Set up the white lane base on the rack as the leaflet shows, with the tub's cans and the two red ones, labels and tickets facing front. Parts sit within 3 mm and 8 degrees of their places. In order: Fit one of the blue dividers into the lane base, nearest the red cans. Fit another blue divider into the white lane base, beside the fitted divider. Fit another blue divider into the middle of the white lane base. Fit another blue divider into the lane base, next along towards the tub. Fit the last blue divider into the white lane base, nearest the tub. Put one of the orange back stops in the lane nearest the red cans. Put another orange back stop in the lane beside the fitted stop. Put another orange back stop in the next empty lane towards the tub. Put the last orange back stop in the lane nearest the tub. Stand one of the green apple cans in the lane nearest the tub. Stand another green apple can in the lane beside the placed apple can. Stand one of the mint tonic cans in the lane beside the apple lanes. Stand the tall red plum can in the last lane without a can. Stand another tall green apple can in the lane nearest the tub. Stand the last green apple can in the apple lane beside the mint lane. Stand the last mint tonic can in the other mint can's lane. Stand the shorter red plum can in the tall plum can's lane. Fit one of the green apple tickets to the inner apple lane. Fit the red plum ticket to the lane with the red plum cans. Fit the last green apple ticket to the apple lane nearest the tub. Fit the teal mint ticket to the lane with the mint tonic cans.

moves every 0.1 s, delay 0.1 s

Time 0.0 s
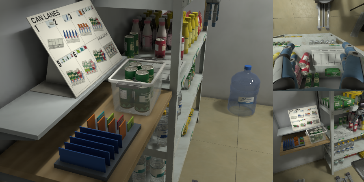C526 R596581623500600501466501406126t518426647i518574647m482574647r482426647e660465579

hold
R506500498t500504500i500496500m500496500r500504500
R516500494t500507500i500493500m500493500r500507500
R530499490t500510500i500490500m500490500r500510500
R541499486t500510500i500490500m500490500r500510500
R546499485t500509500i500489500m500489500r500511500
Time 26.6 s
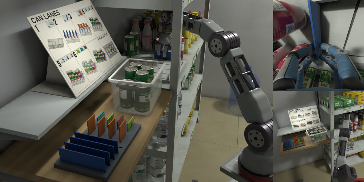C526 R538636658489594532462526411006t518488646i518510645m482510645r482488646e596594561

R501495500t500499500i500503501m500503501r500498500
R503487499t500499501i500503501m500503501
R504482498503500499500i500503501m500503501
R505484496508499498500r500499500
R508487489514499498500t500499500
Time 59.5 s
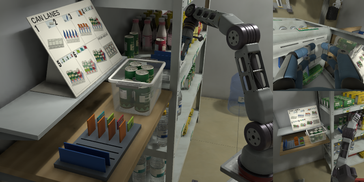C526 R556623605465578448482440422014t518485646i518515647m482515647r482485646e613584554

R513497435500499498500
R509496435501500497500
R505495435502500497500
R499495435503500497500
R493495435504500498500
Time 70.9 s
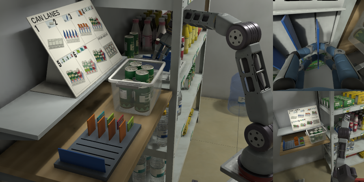C526 R526629609454588486470470410000t518491645i518505645m482505645r482491646e609579541

R500506500
R500506500
R501505500
R501505499
R502504498501500500500
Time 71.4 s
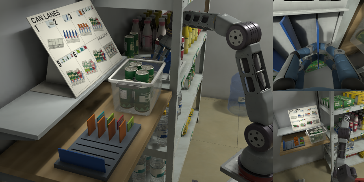C526 R526632609454588486469470410000t518491645i518505645m482505645r482491646e609579541

R504502496503500499500
R504501493507500498500
R504501492510501497500
R503503491511501496500
R504504492510500495500
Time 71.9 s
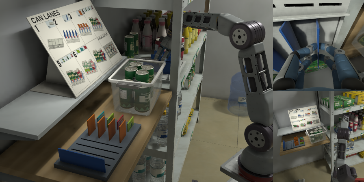C526 R528632607457590494468478408000t518492645i518506645m482505645r482491646e611577536

R501506494506499495500
R499509498500498496500
R498507500495497497500
R498505501492496498500
R498504500491495499500
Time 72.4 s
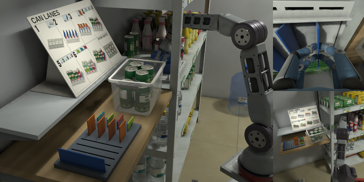C526 R528635606463593497470485406000t518491645i518506645m482505645r482491646e610577535

R498504500491496500500
R499503500494497500500
hold
hold
hold
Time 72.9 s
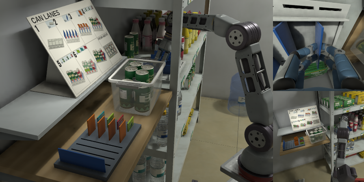C526 R527636605464592487475477406000t518492645i518506646m482506646r482492645e607579539

Rt500508497i500489496m500489495r500512495
Rt500499500i500499500m500499500r500501500
Ri500501500m500501500r500499500
hold
Rt500499500r500499500
Ri500500499m500500499r500499500
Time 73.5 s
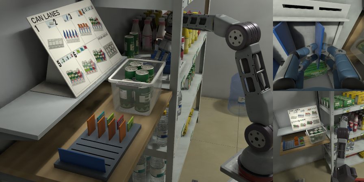C526 R527636605464592487475477406002t518490645i518508647m482508646r482490646e607579539

Rt500497500i500502499m500502499r500497500
Rt500497500i500503500m500503500
Rm500502500r500497500
Rt500499500i500503500m500503500r500499500
R501495500t500500501i500504501m500504501r500499501
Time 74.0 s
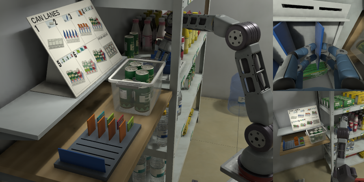C526 R527636605464592486475476406008t518487645i518511646m482510646r482487646e607579540

R504486499t500499501r500499501
R508481498498500503500
R512481498495500507500
R522482497491499512500i500501500m500501500
R536479494487499519500
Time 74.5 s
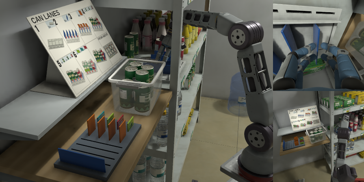C526 R532629604456588481478468408012t518486646i518514647m482514646r482486647e612577538

R548476486486499520500
R552476474489498515500t500499500
R548480461493498508500
R542485451496498502500
R534489443498498498500
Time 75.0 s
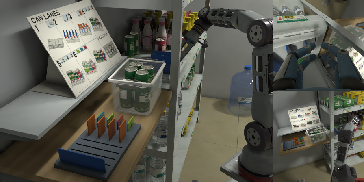C526 R553618591439572467488451414014t518485646i518515647m482515646r482486647e625572527

R525493438500498495500
R512495434501498494500
R500496433501498494500
R490496433501499494500
R482496435501499494500
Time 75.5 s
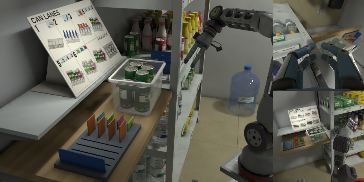C526 R559615556446577467486452413014t518485646i518515647m482515646r482486647e640570496

R476496437501499494500
R472498439501499495500
R470498439502499496500
R468499439502499496500
R467499439501500496500
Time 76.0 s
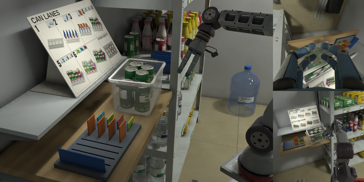C526 R545614525453583469483457411014t518485646i518515647m482515646r482486647e652572493

R467499440501500497500
R467499440501500497500
R466500440501500497500
R465501440501500498500
R465501440501500498500
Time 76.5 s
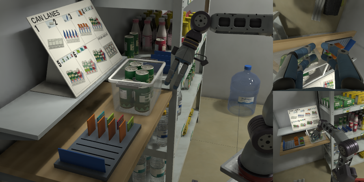C526 R529614496458586471480460410014t518485646i518515647m482515646r482486647e648571504

R463502441501500498500
R461502442502500498500
R459503443502500499500
R457504445502501499500
R455506447501501499500
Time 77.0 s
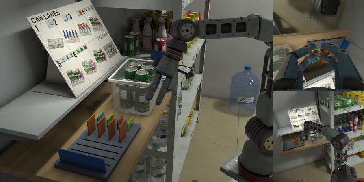C526 R511615470461588474479464409014t518485646i518515647m482515646r482486647e630570505

R454507449501501499500
R454507450502500499500
R453508450502501500500
R453510450502501500500
R453511451502501500500
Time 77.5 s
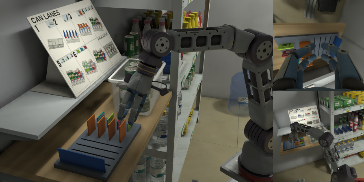C526 R488618445462590478476468408014t518485646i518515647m482515646r482486647e601576493

R453513452502501500500
R454516454502501501500
R460518460502501501500
R469518470501501501500
R480512482
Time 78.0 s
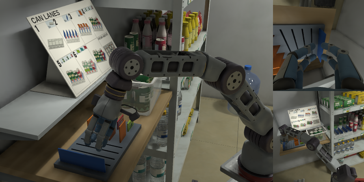C526 R465626422462591483474472407014t518485646i518515647m482515646r482486647e568599472

R491506492
R498501498500500501500
hold
hold
R498504501
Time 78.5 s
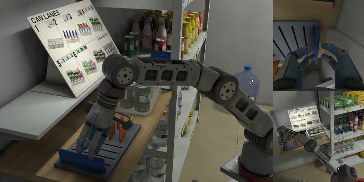C526 R462628420461591483474472408014t518485646i518515647m482515646r482486647e566602471

R497508501
R496512501
R496512501
R496512502
R497511502
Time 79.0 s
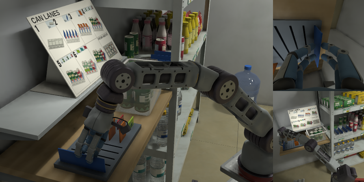C526 R460633421461591483474472408014t518485646i518515647m482515646r482486647e566602471

R498507501
R499503500
hold
Rt500501500i500498500m500499500r500502500
Rt500504500i500495500m500495500r500505500
Ri500495500
